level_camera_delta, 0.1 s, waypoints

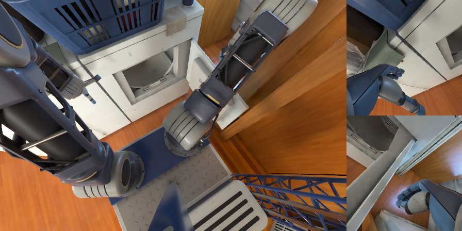R 294 674 597, 8 94 -34, -22 35 91, 0, tips 13 35 103, 17 46 105, 3 46 105, -10 49 102. L -380 557 309, 6 100 -5, 76 -8 -65, 81, tips 13 10 103, 18 -89 104, 3 -89 105, -11 -90 102. Camera 1427, 0 93 36, 100 0 0

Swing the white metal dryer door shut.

R498538499500499500504t500496501i500501501m500502501r500501500 L500500500500501500500
